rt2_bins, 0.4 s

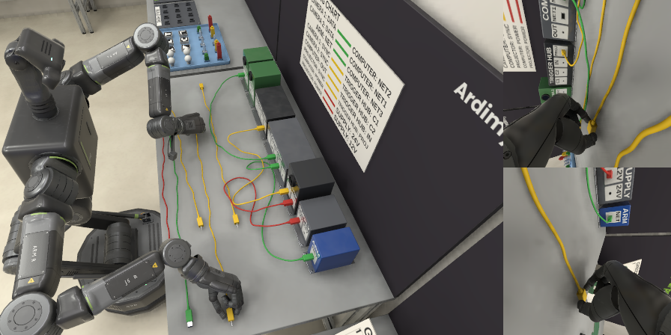R 445 -580 896, 1 -70 -71, 100 1 0, 10, tips 15 29 125, 15 65 125, 7 43 74, -10 40 65, -22 39 60. L 443 121 896, 2 71 -71, -100 3 0, 10, tips 15 -29 125, 16 -65 126, 6 -43 74, -10 -41 66, -21 -39 59. Base. Camera 443 -815 1777, 15 61 -78, 97 -23 0

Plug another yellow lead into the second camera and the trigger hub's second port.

0 128 128 128 128 128 128 241 128 133 128 129 125 127 128 128 128 128 128 128 128 128 128 128 128 128 128 128 128 242 128 124 128 128 133 128 128 128 128 128 128 128 128 128 128 128 128 128
